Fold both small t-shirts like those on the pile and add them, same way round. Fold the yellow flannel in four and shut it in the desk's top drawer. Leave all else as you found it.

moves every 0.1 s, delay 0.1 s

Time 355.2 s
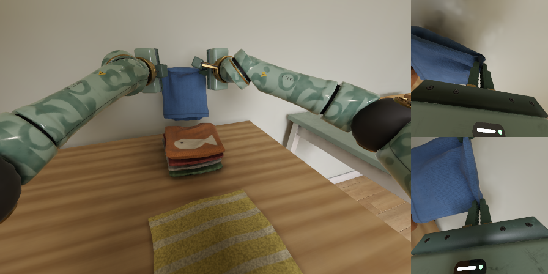C530 R499523408452512587497401512006e581532315 L470524400516512598497401512006e442533278 E482530

L499498498
hold
hold
hold
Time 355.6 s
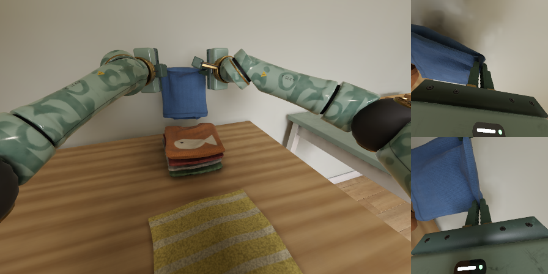C530 R499523408452512587497401512006e581532315 L470523400516512598497401512006e442533278 E482530

hold
hold
hold
hold
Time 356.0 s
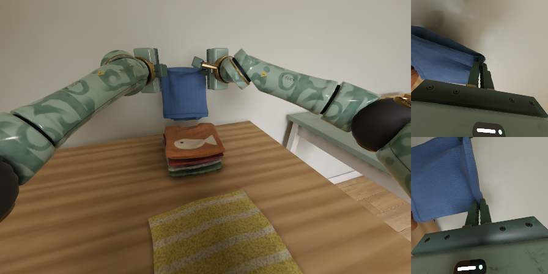C530 R499523408452512587497401512006e581532315 L470523400516512598497401512006e442533278 E482530

hold
hold
hold
hold
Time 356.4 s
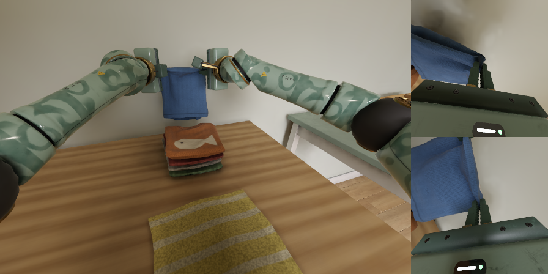C530 R499523408452512587497401512006e581532315 L470523400516512598497401512006e442533278 E482530

hold
hold
hold
hold
